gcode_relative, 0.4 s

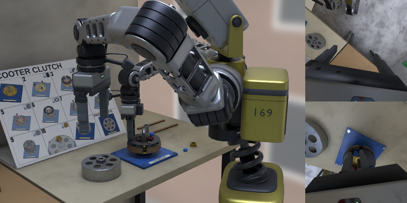R 389 -224 81, -1 0 -100, 14 -99 0, 21. L 319 248 296, 0 0 -100, 0 100 0, 110. Base. Camera -76 1138 618, 26 -92 -28, -96 -27 -1

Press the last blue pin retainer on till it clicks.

T1 G91 G1 X-35.6 Y-16.2 Z49.8 A-0.7 B5.6 C-1.9 S24.7
